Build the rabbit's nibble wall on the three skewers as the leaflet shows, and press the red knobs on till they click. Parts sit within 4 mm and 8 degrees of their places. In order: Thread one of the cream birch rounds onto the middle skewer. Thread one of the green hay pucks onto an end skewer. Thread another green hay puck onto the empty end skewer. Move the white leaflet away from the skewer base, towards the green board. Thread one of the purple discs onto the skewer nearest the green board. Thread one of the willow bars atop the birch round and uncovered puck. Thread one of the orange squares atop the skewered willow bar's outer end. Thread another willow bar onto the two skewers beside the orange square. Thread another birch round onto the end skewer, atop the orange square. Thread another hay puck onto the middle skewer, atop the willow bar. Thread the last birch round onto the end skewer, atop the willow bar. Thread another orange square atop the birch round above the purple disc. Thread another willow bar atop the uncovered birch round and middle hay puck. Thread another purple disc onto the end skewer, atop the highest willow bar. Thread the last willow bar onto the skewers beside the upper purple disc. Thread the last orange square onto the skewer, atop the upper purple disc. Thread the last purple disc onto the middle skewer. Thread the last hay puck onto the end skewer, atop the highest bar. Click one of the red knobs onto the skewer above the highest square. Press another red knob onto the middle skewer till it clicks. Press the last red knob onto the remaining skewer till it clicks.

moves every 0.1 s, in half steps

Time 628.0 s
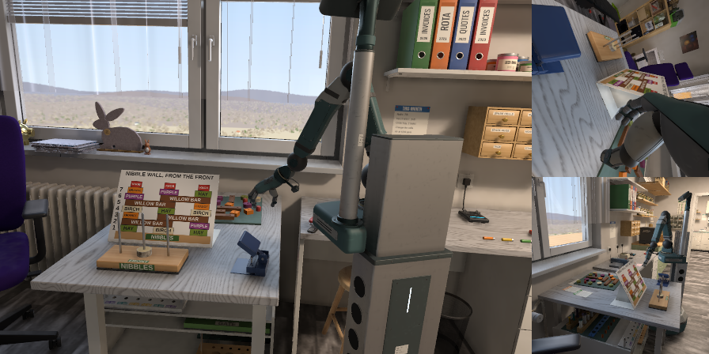C514 R505606580498590544400500495056t515511624i524582625m506583625e575482541

B503500507
hold
hold
hold
hold
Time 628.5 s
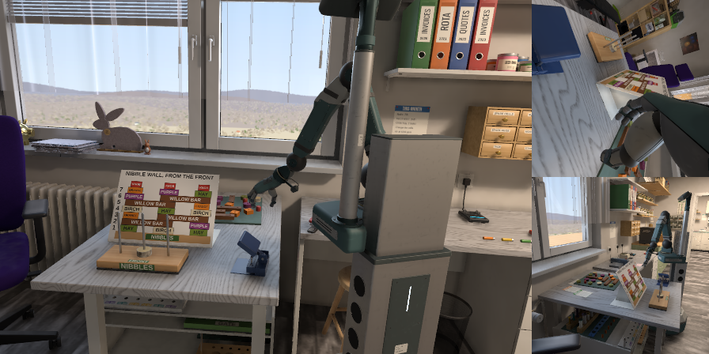C514 R504606580498590544400500494056t515511624i524582625m506583625e575482542

hold
hold
hold
hold
B500500506
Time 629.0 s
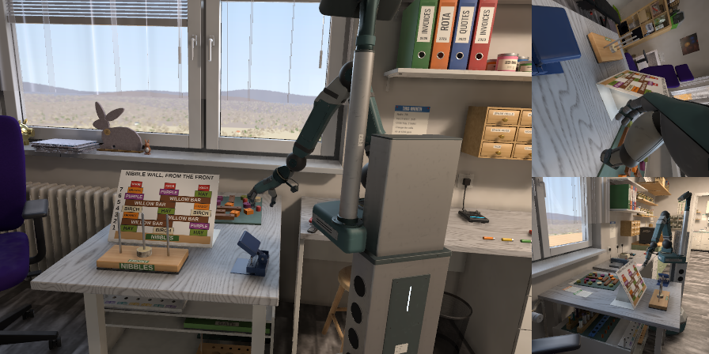C514 R504606579497590544400500494056t515511624i524582625m506583625e574482541

B500500518
B500500534
R499500498 B500500548
B500500559
B500500569
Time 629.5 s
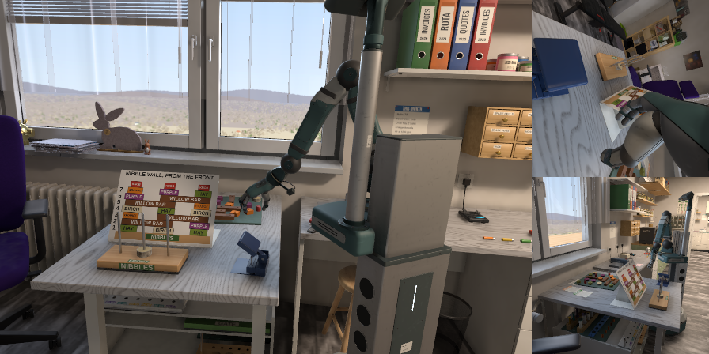C514 R495606564491590543402500479056t515511624i524582625m506583625e571482538

B500500575
R501500497 B500500577
B499500574
B499500569
B499500561
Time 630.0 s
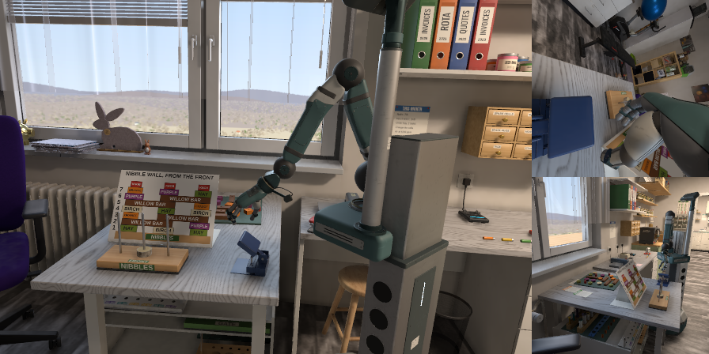C514 R486606533480590539411500454056t515511624i524582625m506583625e566482528

B500500550
R499500503 B500500536
B499500520
hold
R501498502
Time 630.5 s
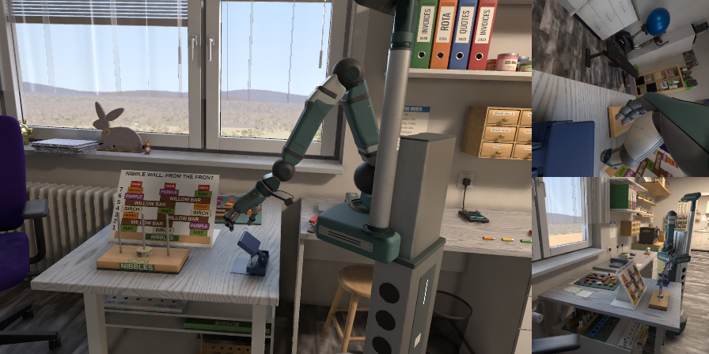C514 R485606523476590537416500446056t515511624i524582625m506583625e565482524

hold
R500500500
hold
hold
hold
R504478502t500501500i500499500m500499500
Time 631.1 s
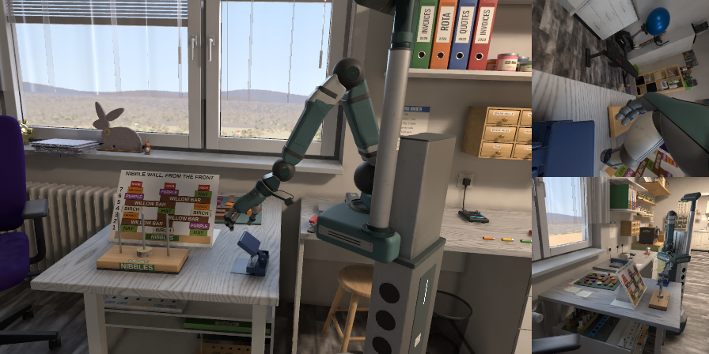C514 R485606523477590537416500446056t515511624i524582625m506583625e565482524

R510454508499504498500
R527430525496510498500
R542422541493518497500t500501500
R554426555492526496500
R558438564491530494500
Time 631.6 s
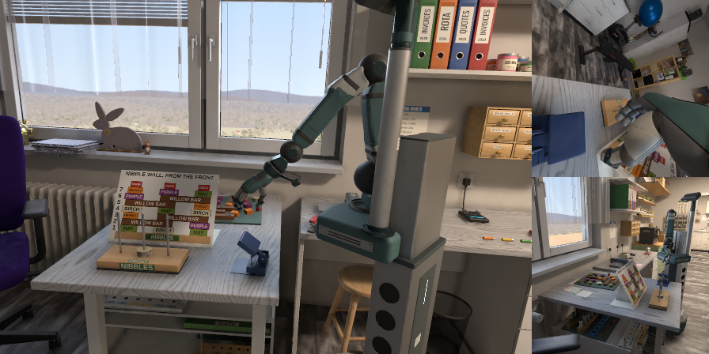C514 R493590530482592535410499456054t515512624i524581625m506582625e588477525

R552452569488534493500
R536472553492526496500
R515488529
R502498511501504497500
hold
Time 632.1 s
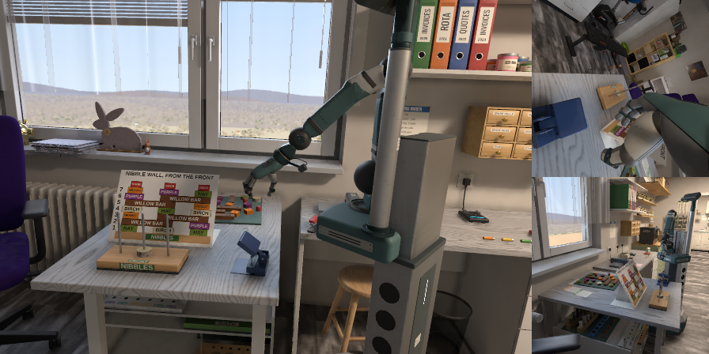C514 R501584539491594533404500472054t515512624i524581625m506582625e601477524

R501500504
R499500506500502500500
R496504515498506501500
R493510529497512499500
R489516548493522497500
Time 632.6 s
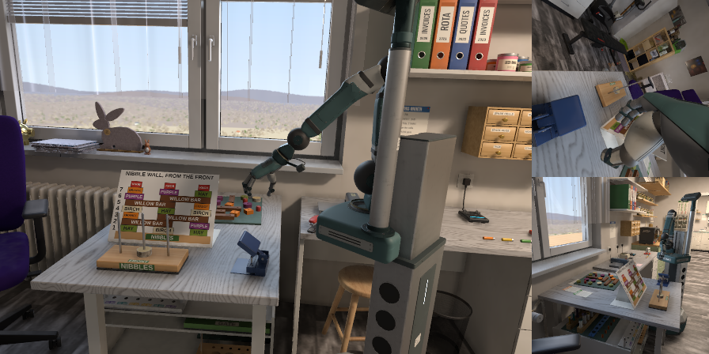C514 R500585543493595532403500477054t515512624i524581625m506582625e598477524

R485522563492528498500
R484524573490532500500
R485526578490534500500
R483524582491534501500
R484526583491532501500
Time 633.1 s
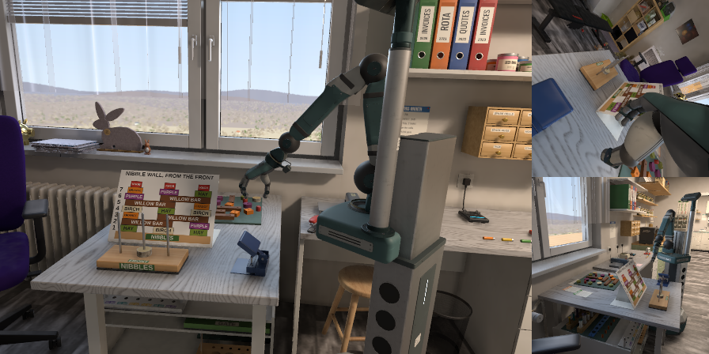C514 R496591560501597523400500504054t515512624i524581625m506582625e584478528

R485526585489534502500
R485526588489534502500
R484528591491534504500
R485528592491532504500
R487528596492532506500
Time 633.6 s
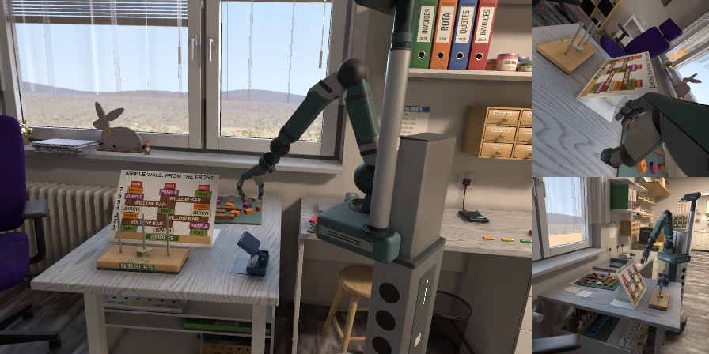C514 R492598581505599513406501533054t515512624i524581625m506582625e570481538

R487530598492532506500
R488532600492532506500
R489532602492532506500
R490532603493532507500
R492534602493532507500
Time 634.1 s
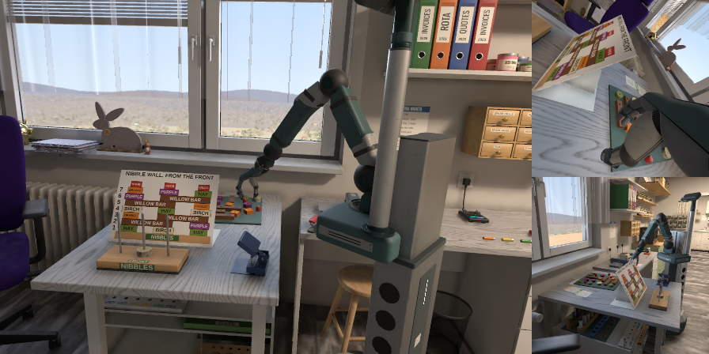C514 R488606605503600503419501559054t515512624i524581625m506582625e559489552

R494536601493530507500
R496536597494528509500
R497532582496522508500
R498528562497516507500
R500522539498510504500
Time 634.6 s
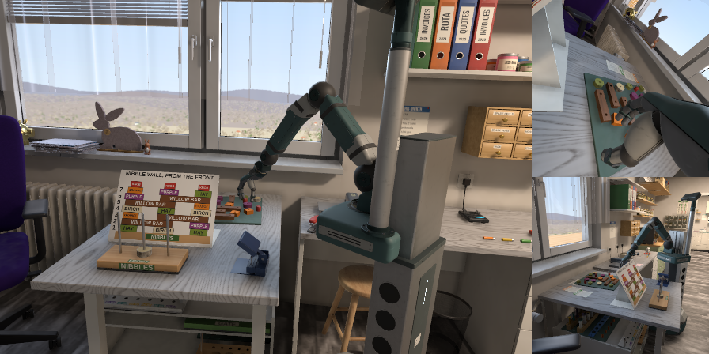C514 R487615626497600497434500575054t515512624i524581625m506582625e553499566

R500516522499506503500
R501508509
hold
R501500502
hold
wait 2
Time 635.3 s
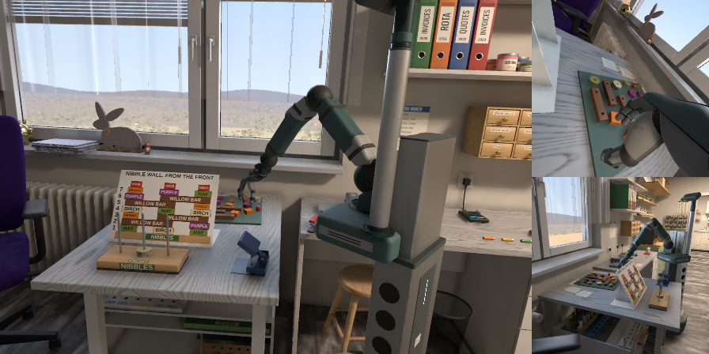C514 R486617629496600497436500577054t515512624i524581625m506582625e552501568

B504500496
B517500485
B533499471
R497506507 B544498459
R501504504 B545498458
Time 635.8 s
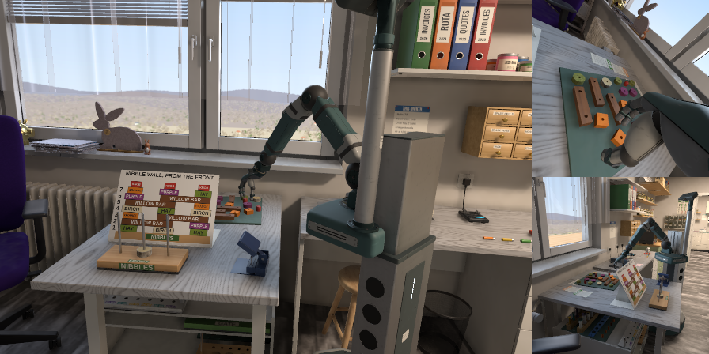C514 R487617645496600497441500581054t515512624i524581625m506582625e548501579

B536499467
B520499482
R499496496
hold
hold
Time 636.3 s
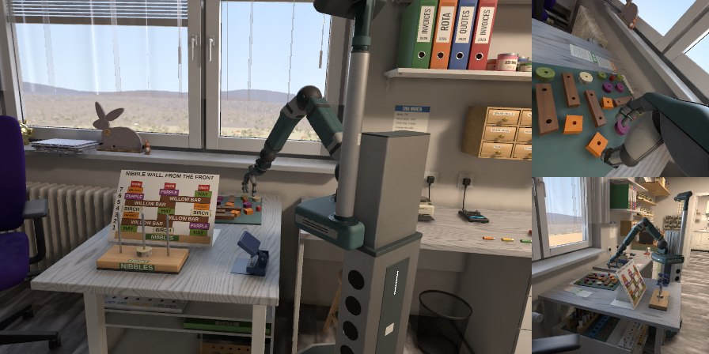C514 R489617659495600497447500585054t515512624i524581625m506582625e545501590

hold
hold
hold
hold
hold
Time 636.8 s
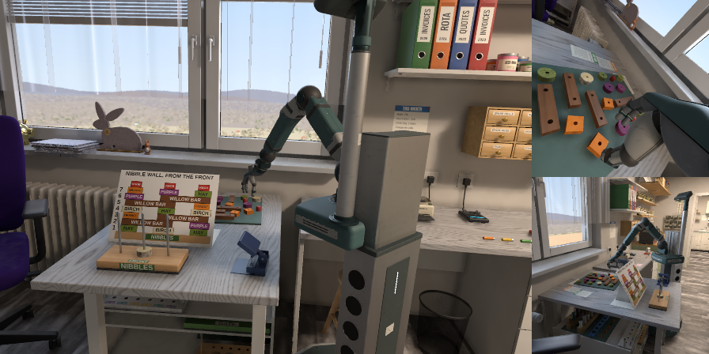C514 R488617659495600497446500584054t515512624i524581625m506582625e545501590

R475504464498496501500t500499500i500501500m500501500
R452510426498490504500
R439512406498486504500
R439512406496488505500
R437512407496488505500
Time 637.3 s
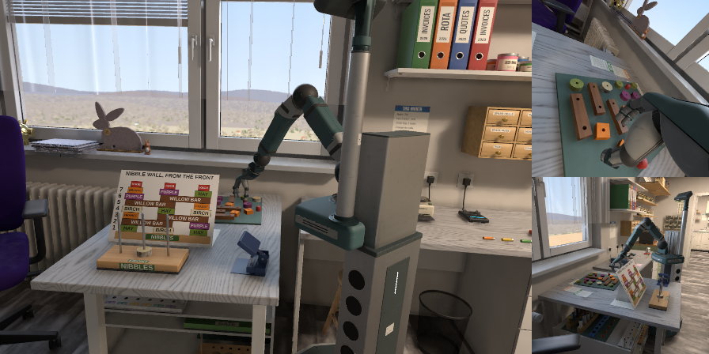C514 R477619643493600495440500580056t515511624i524582625m506582625e540499584

R436512406496486505500
R436512406496486505500
R438514405496486505500
R436512406494486506500
R436512406494486506500
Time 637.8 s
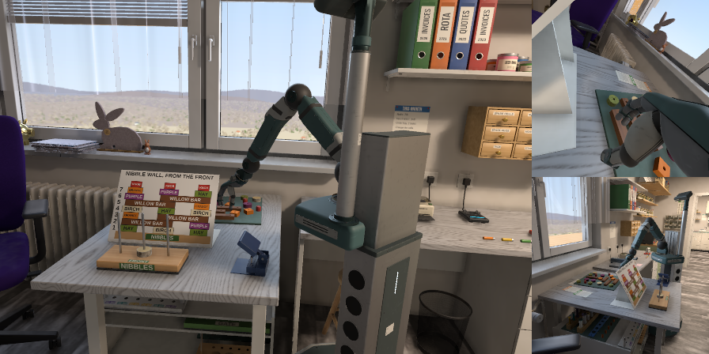C514 R462623619489599491430499572056t515511624i524582625m506582625e533500576

R438512405496486505500
R438512405496486505500
R436512406493486504500
R435512404493486504500
R438514405495486503500
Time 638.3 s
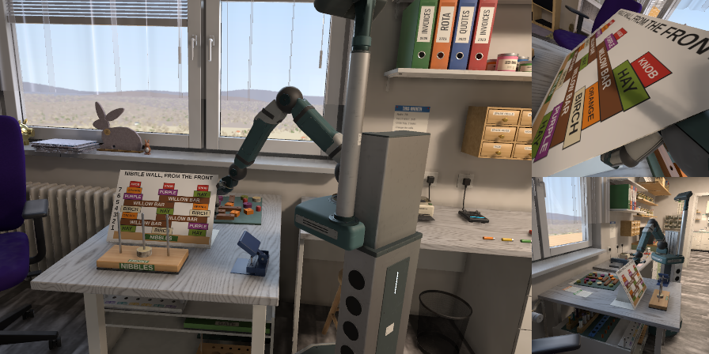C514 R446626595487598485422500563055t515511624i524582625m506582625e524503567

R438512405496486505500i500501500
R439514403494486506500
R438512405493488504500
R438512405495488503500
R438512405495488503500
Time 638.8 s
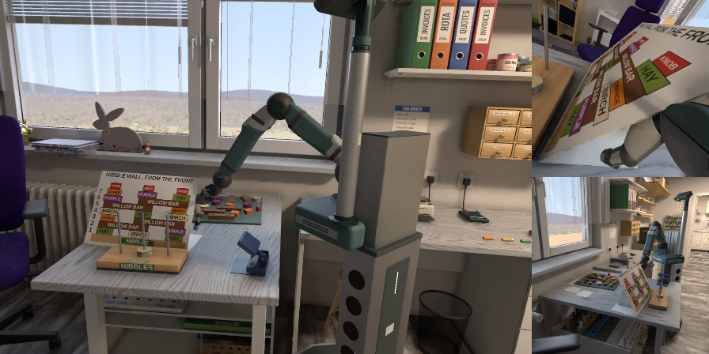C514 R430629572486597479415499553056t515511624i524582625m506582625e515509558

R438512405495488503500
R439512406495488503500
R438512409495490503500
R438512409495490503500m501500500
R438512409495490503500
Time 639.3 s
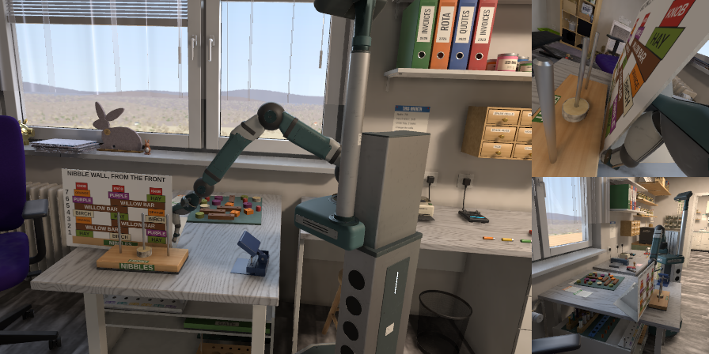C514 R414632547486595473410499544057t515510624i524582625m506582625e507518548

R438512409493490504500
R438514402493490504500
R441520392495490503500i504492501
R460518409497490499500i506490501
R486512444i506488501
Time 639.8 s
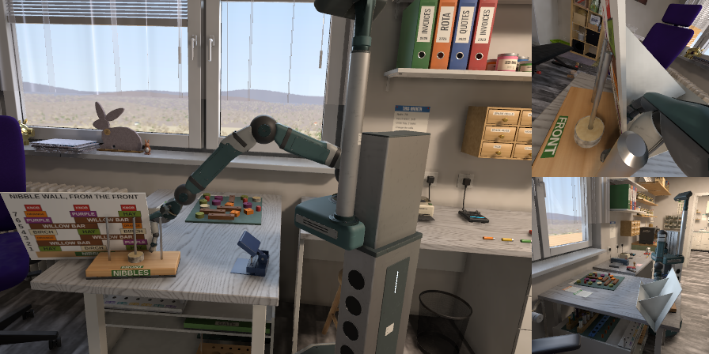C514 R399633530484593468408498540060t515511624i519590625m506582625e502528540

R502502467i506486501
R504494473t500505500i505494501m500498500
R502474474t500511499i504492501m500495499
R503452476t501517498i504488500m500492498
R505422482
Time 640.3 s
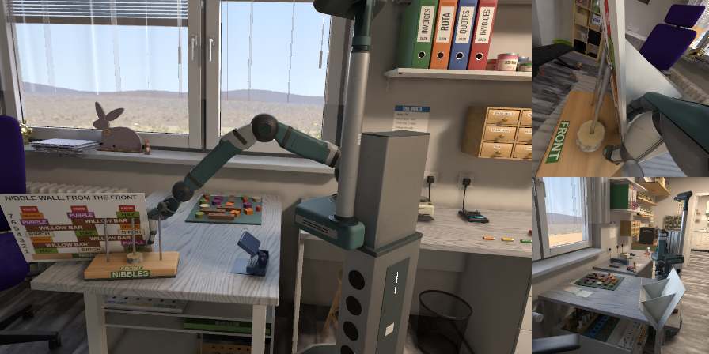C514 R399628528485593468408499539048t515520624i521590625m506578624e503525539

R506402491500498500500t500490501i502491500m500504501
R508390504500500500500t499483501i502493500
R511390519500502500500t499482501i501499500
R513394530500504500500t500490500i501501500
R517398536499506498500t500499500m500501500
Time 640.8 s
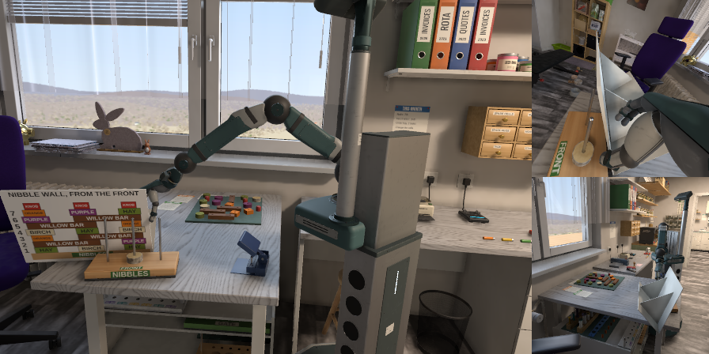C514 R401605530484593468408498539058t515508624i524580625m506582625e513509541

R521404546499508498500t500504500
R525410555499510498500t500505500i500501500
R531418564500512500500
R534426571500512500500
R537434579500514500500
